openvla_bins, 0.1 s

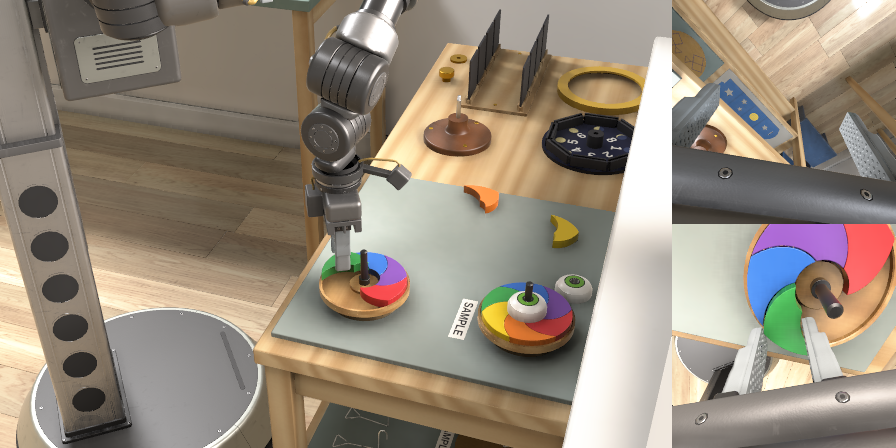R 7 42 1355, 3 82 58, 14 57 -81, 33. L -136 -415 1627, 3 82 57, -33 -54 78, 110. Base. Camera 879, -3 -82 -57

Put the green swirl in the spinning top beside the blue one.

128 129 129 128 129 128 58 128 128 128 128 128 128 255 128 128 128
